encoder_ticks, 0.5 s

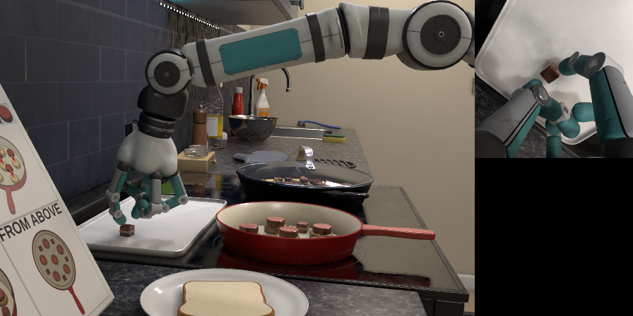R joints -6 76 29 -6 60 -156, 876 67 40, 26 -7 -96, -93 25 -27, 39, tips 0 28 100, 21 -7 146, 16 22 108, -16 22 108, -21 -7 147. Torso joints 751. Base. Camera 562 963 282, 15 -98 -15, -99 -16 4
1977,2909,2382,1977,2735,268,39,0,28,100,21,-7,146,16,22,108,-16,22,108,-21,-7,147,751,0,0,2048

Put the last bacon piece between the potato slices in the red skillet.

1975,2933,2371,1971,2718,279,39,0,28,100,21,-7,147,16,22,108,-16,22,108,-21,-7,147,751,0,0,2048
